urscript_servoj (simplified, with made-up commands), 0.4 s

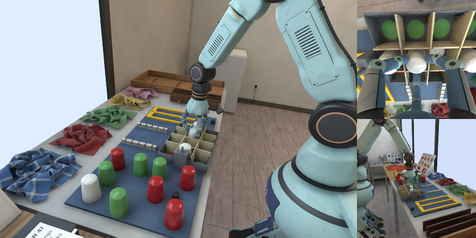R joints 26 24 119 7 30 -87, 363 -187 881, 0 0 -100, 58 81 0, 41, tips 0 -29 146, 25 14 146, -25 14 146. Torso joints 271. Base. Camera 265 562 1331, 20 -86 -47, -96 -26 8
servoj([0.4552, 0.4244, 2.0732, 0.1288, 0.5204, -1.5115])
rq_move(181)
set_thumb([0.000, -0.029, 0.146])
set_index([0.025, 0.014, 0.146])
set_middle([-0.025, 0.014, 0.146])
set_torso([0.271])
set_base([0.000, 0.000, 0.0000])

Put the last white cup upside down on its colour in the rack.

servoj([0.4554, 0.4218, 2.0725, 0.1284, 0.5234, -1.5110])
rq_move(164)
set_thumb([0.000, -0.033, 0.146])
set_index([0.029, 0.016, 0.146])
set_middle([-0.028, 0.017, 0.146])
